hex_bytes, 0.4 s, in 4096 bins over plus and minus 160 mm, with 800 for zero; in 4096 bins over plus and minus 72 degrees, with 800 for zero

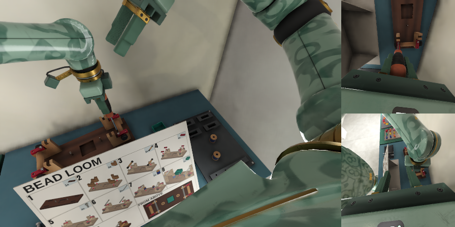R -105 139 296, -61 70 -36, -51 0 86, 44. L -212 362 328, 0 100 0, -28 0 96, 29. Base. Head -31 50. Camera 607, 0 77 64, 100 0 0

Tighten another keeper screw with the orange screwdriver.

8008008008008008009998008018317FD7FC800D46800800800800800
